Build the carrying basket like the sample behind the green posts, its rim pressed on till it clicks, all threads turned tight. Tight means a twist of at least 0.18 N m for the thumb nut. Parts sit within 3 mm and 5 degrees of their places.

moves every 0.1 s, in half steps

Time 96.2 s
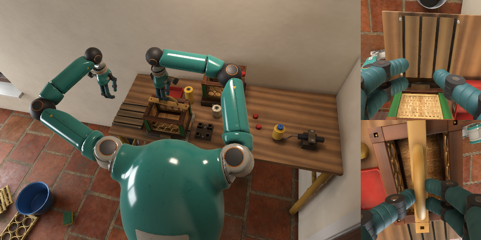C554 R450713436501600500468500405008t500487645i512511647m488511647e523670417 L384717453500600499528501596027t500523645i512479647m488479646e339671396

R466526510502482500500
R489520504500494502500
R498506502500498502500
hold
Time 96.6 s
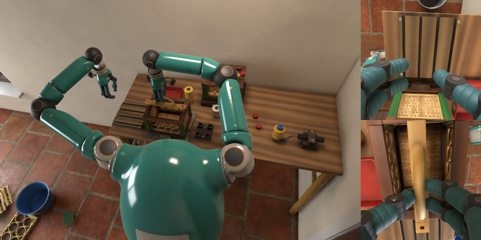C554 R447716437500600500473500404008t500487645i512511647m488511647e519672418 L384717454500600499528501596027t500523645i512479647m488479646e339671396

hold
hold
R502504498
R502508498498500502500
R500510498
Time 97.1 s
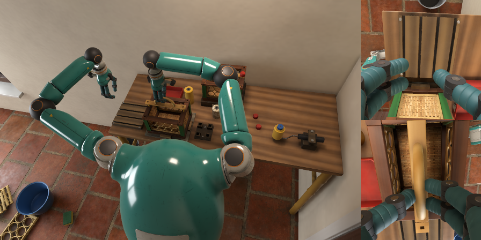C554 R448717436499600499473499404008t500487645i512511647m488511647e520672418 L384717453500600499528501596027t500523645i512479647m488479646e339671396

R500508500
R500510500
R500510500
R500510500
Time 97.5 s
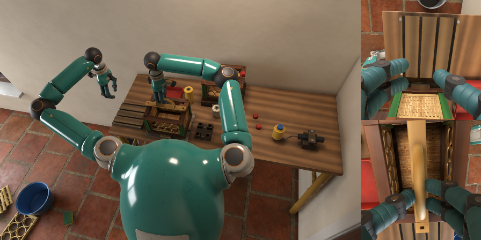C554 R448719436499600499473499404008t500487645i512511647m488511647e520674418 L384717453500600499528501596027t500523645i512479647m488479646e339671396

R500510500
R500512500
R500510500
R500510500
